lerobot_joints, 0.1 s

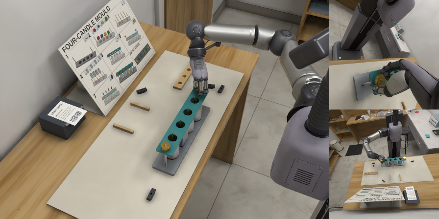R joints 93 63 92 87 -51 -98 -92, 439 -222 124, 0 0 -100, -53 85 0, 33, tips 13 17 105, 20 63 106, 5 62 106, -9 34 55. Torso joints 690. Base. Camera 123 739 1063, 30 -63 -72, -90 -43 0
{"j1.pos": 93.4, "j2.pos": 62.6, "j3.pos": 92.2, "j4.pos": 87.5, "j5.pos": -51.4, "j6.pos": -98.2, "j7.pos": -92.3, "grip.pos": 41, "thumb_x.pos": 12.5, "thumb_y.pos": 16.8, "thumb_z.pos": 104.7, "index_x.pos": 20.0, "index_y.pos": 62.5, "index_z.pos": 105.6, "middle_x.pos": 5.5, "middle_y.pos": 62.0, "middle_z.pos": 105.8, "ring_x.pos": -8.7, "ring_y.pos": 34.2, "ring_z.pos": 54.9, "t1.pos": 690.2, "forward.pos": 0.0, "left.pos": 0.0, "turn_left.pos": 0.0}

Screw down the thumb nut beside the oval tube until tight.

{"j1.pos": 93.3, "j2.pos": 62.5, "j3.pos": 92.1, "j4.pos": 87.4, "j5.pos": -51.5, "j6.pos": -97.9, "j7.pos": -92.1, "grip.pos": 37, "thumb_x.pos": 12.5, "thumb_y.pos": 19.9, "thumb_z.pos": 104.7, "index_x.pos": 20.0, "index_y.pos": 59.5, "index_z.pos": 105.6, "middle_x.pos": 5.5, "middle_y.pos": 59.0, "middle_z.pos": 105.8, "ring_x.pos": -8.7, "ring_y.pos": 34.2, "ring_z.pos": 55.0, "t1.pos": 690.2, "forward.pos": 0.1, "left.pos": 0.0, "turn_left.pos": 0.0}
